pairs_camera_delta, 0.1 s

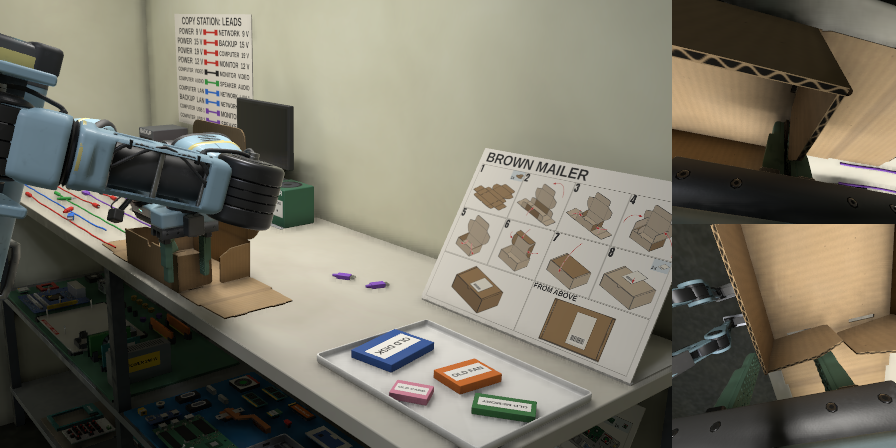R -272 87 1387, -1 97 26, 79 -15 59, 61. L -353 48 1624, 29 83 47, -62 -22 76, 3. Base. Camera 495, 1 -96 -26

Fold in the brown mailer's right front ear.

R: position x=-14 y=-10 z=+20 rotation rx=+0.0 ry=-0.3 rz=-0.1 grip=-8 | L: position x=-2 y=+11 z=+2 rotation rx=+0.0 ry=+0.1 rz=+0.1 grip=+2 | base forward=+0 left=+0 turn_left=+0.0
